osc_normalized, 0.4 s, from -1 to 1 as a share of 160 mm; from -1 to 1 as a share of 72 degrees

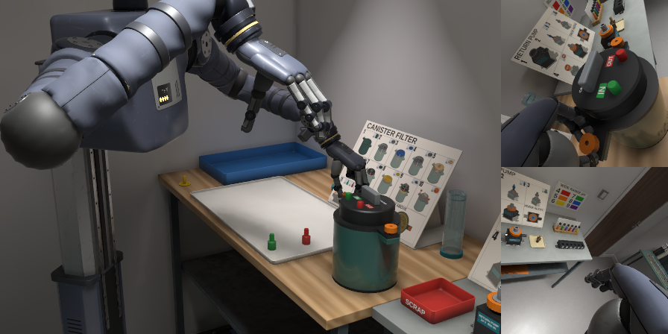R 448 -278 1361, 0 0 -100, 100 0 0, 96, tips 15 -12 123, 21 106 124, 4 106 125, -13 107 122, -28 104 102. L 458 336 1036, 0 1 -100, -98 19 0, 20, tips 15 -29 124, 24 -65 125, 6 -63 125, -10 -42 56, -22 -42 51. Base. Camera 667 -1116 1578, -30 91 -31, 95 31 -1

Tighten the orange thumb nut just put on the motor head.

[0.000, 0.000, 0.000, 0.000, 0.000, 0.000, -1.00, 0.000, 0.000, 0.000, 0.000, 0.000, 0.000, 0.000, 0.000, 0.000, 0.000, 0.000, 0.000, 0.000, 0.000, 0.000, 0.001, 0.002, -0.005, -0.004, 0.004, -0.012, 0.39, -0.003, 0.086, 0.016, 0.005, -0.059, 0.009, 0.000, -0.053, 0.011, 0.000, 0.000, 0.000, -0.002, 0.006, 0.001, 0.000, 0.000, 0.000]
